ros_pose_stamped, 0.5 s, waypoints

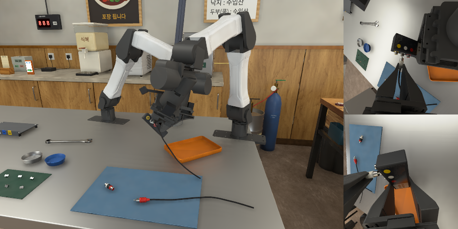R 265 49 80, 43 -10 -90, -79 -53 -32, 39. L 315 50 131, -3 -55 -83, -32 79 -52, 10. Camera 937 318 378, -90 -31 -32, -32 95 -1
right_pose: {position: {x: 0.2645, y: 0.0486, z: 0.0801}, orientation: {x: -0.846, y: 0.481, z: -0.219, w: 0.063}}
right_gripper: {position: 0.0392}
left_pose: {position: {x: 0.3147, y: 0.0496, z: 0.1314}, orientation: {x: 0.154, y: -0.945, z: 0.283, w: 0.059}}
left_gripper: {position: 0.0103}

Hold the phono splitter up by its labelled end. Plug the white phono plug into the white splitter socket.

right_pose: {position: {x: 0.2645, y: 0.0485, z: 0.0800}, orientation: {x: -0.846, y: 0.482, z: -0.219, w: 0.064}}
right_gripper: {position: 0.0292}
left_pose: {position: {x: 0.3107, y: 0.0470, z: 0.1301}, orientation: {x: 0.155, y: -0.945, z: 0.283, w: 0.056}}
left_gripper: {position: 0.0003}
